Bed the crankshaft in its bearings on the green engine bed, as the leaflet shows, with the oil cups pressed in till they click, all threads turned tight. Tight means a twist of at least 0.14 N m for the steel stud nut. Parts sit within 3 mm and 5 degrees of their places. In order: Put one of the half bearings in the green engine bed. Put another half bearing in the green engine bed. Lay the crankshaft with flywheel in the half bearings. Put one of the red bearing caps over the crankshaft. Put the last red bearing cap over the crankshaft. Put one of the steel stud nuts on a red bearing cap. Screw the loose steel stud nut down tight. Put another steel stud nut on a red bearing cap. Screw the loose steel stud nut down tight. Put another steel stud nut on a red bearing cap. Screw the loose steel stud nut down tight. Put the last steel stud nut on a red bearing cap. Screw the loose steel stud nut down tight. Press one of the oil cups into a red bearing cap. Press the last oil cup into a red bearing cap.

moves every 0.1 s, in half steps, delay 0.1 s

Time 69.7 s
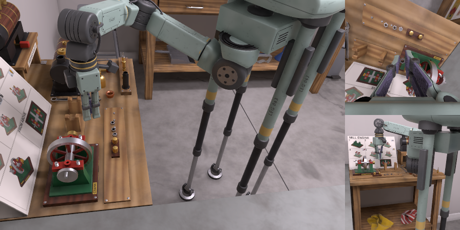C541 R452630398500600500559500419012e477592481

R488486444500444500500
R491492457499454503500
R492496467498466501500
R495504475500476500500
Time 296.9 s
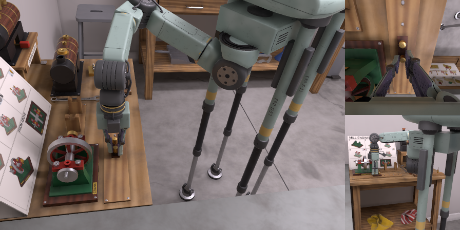C541 R470656392500600500598500517014e478588482

R499450498
R494442494
R491440489e503482486
R485428479e501480474
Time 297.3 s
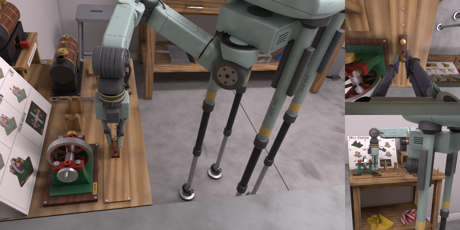C541 R469644392500600500598500517014e480583481

R478414471
R472410465
R470422462
R461442451500500500500
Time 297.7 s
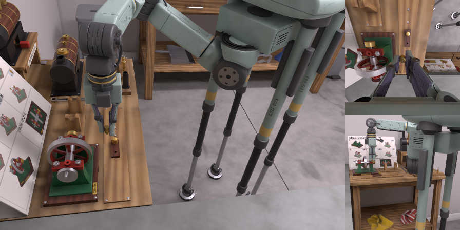C541 R464627386500600500598500517014e481577472

R452464440
R445488431
R440498426
R447508434
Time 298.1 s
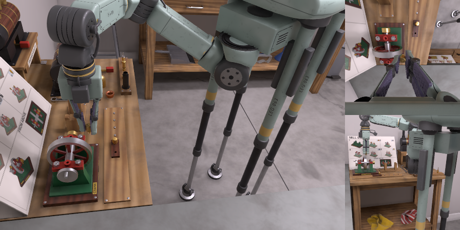C541 R456620375501600500598499518014e479576460

R457518447
R472530465
R484538481
R494532494
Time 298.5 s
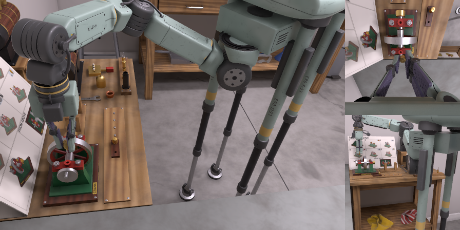C541 R447623363501600500598499517014e477580446

R499522498
R500510500
hold
hold
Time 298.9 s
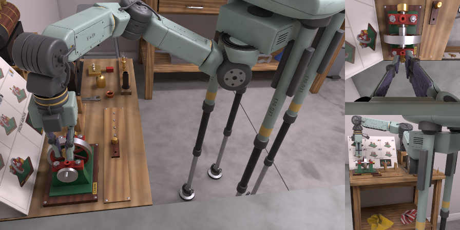C541 R446628362500600500598500518014e476582446

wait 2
R501510502
R499518503
R499522503
R500520500
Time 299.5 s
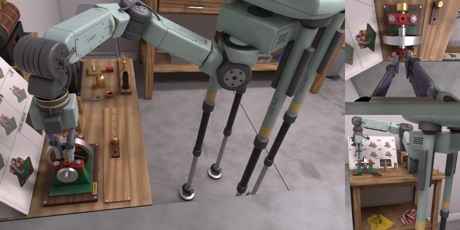C541 R446630363500600500598500518014e476582447

R500520500
R500520500
R500522500
R500524500e492518502
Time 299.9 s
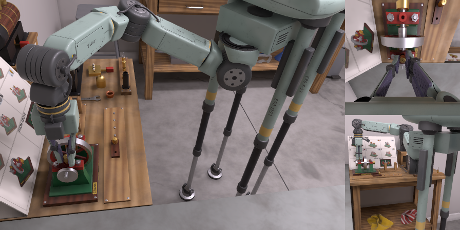C541 R446634363500600500598500518014e475584448

R500532500
R498536501
hold
R500532500
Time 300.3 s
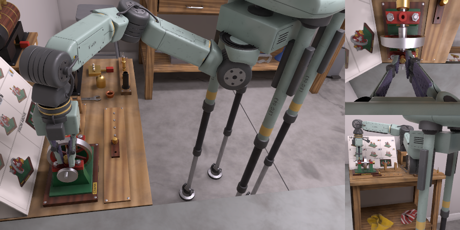C541 R446635363499600499598501517014e474585448

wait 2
R500522500
R500512500
R500504500
R500498500
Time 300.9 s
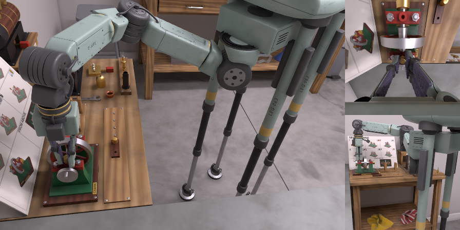C541 R446635363500600499598500517013e474585448

R500496500
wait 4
R500500500500500500500
hold
hold
hold
R500500500500500500510
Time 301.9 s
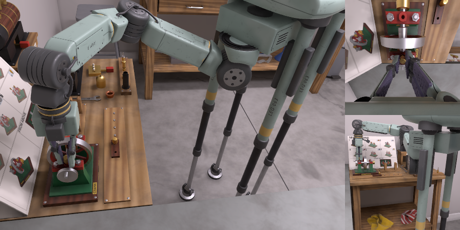C541 R446635363500600500598500517013e474585448

R500500500500500500508
hold
hold
hold
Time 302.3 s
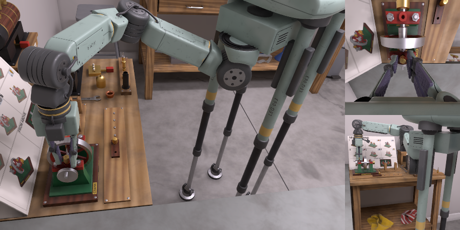C541 R446635363500600500598500517021e474585448

hold
R500488500
R501474502
R504456507
R509450515500500500506
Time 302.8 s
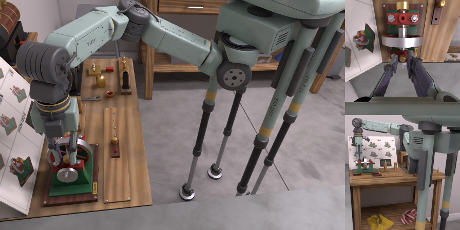C541 R446630363500600500598500517021e475583448

R522460536
R533478555
R542490575
R549500587
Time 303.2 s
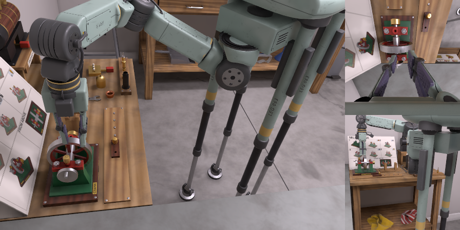C541 R451624372499600500598501517027e477579455

R549518587
R547536579501500497500e515514587
R542558570e510526580
R536572565e509532569
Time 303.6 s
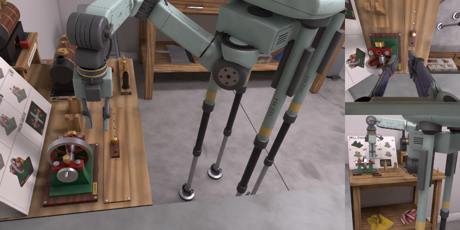C541 R461629389499600499598501517027e481578475

R532572553
R526566543
R517554529
R510544517
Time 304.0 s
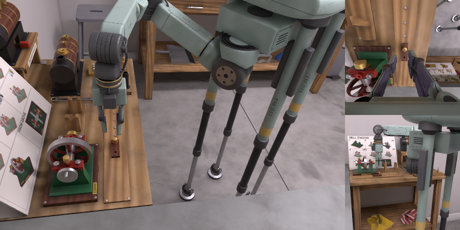C541 R467643400500600500598500518027e483584488

R505532509
R502520503
R500510500
hold
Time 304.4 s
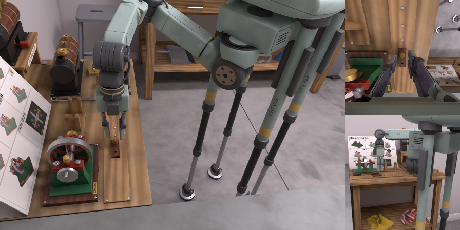C541 R468649401500600500598500517027e483587491

hold
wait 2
R500508500
R500516500
R500524500
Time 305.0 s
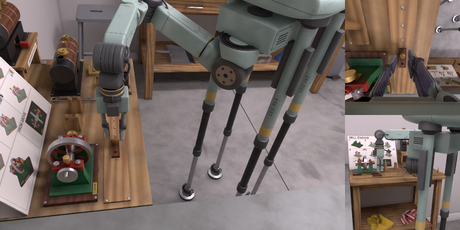C541 R468651401500600500598500517027e483587491

R500528500
R500524500
R500516500
hold
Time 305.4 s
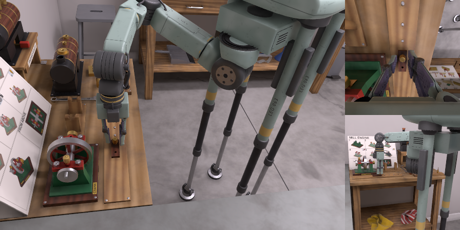C541 R468656401500600500598500517027e482589491

hold
hold
R500500500500500500472
hold
hold
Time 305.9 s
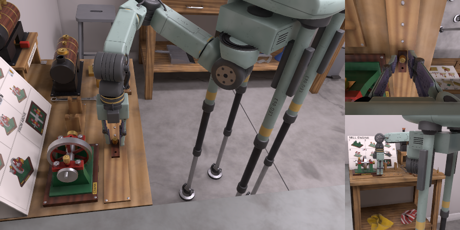C541 R468656401500600500598500517026e482590491

hold
hold
hold
hold
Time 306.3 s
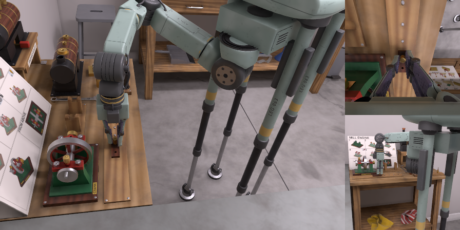C541 R468656401500600500598500518014e482590491

hold
hold
hold
R500490500
R500478500
